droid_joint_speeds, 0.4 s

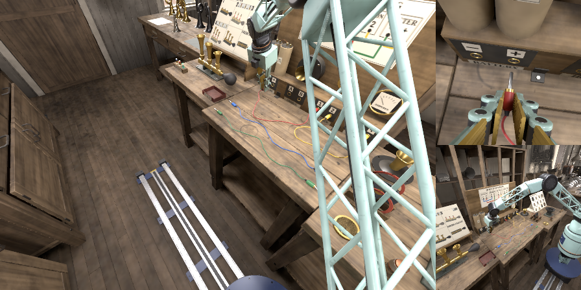R joints -24 50 70 -22 50 67, 1005 336 70, 30 -18 -94, -51 -86 0, 15. Torso joints 26. Camera 53 239 603, 61 25 -75, 37 -93 0

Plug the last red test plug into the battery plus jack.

[0.02, 0.04, -0.08, -0.03, 0.03, 0.02, 1.00, 0.000]
